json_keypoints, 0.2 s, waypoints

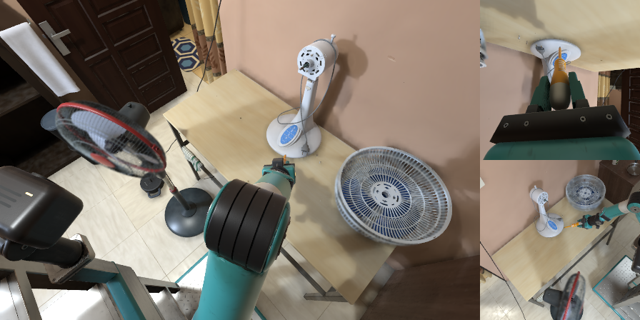R 682 124 909, 62 37 -69, -66 72 -21, 31. Camera 359 -86 1589, 31 41 -86, 74 -67 -6
{"arm": {"points": [607.3, 80.4, 991.4, 698.8, 106.2, 913.9, 665.5, 142.7, 903.3]}}

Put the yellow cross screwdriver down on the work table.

{"arm": {"points": [609.4, 70.4, 976.3, 692.3, 100.2, 892.4, 669.1, 134.0, 891.4]}}
